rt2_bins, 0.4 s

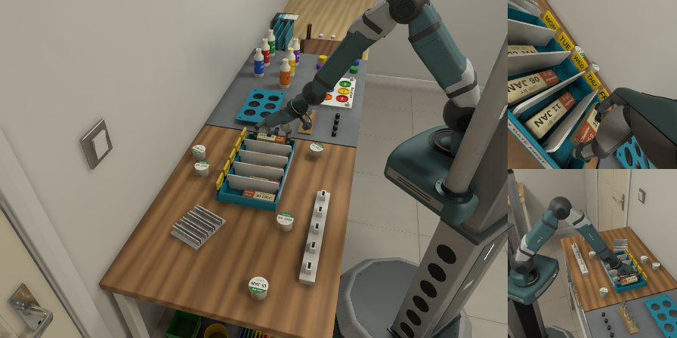R 504 310 58, 13 -10 -99, 70 72 2, 58, tips 16 7 125, 21 42 64, 4 116 123. Base. Camera -370 969 866, 63 -41 -65, -55 -83 -1

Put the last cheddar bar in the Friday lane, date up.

0 128 128 109 128 128 128 141 128 128 128 128 128 128 128 128 128 128 128 128
